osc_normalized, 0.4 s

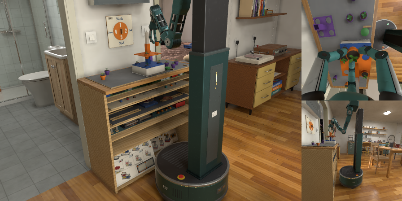R 434 -84 1049, 6 -11 -99, -84 54 -11, 33, tips 0 -22 152, 24 14 152, -21 12 152. Base. Camera -976 1150 1307, 72 -59 -37, -65 -76 -4

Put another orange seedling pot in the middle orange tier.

[-0.225, 0.297, -0.053, 0.153, 0.071, 0.076, 0.76, 0.000, 0.000, 0.000, 0.000, 0.000, 0.000, 0.000, 0.000, 0.000, 0.000, 0.000, 0.000]
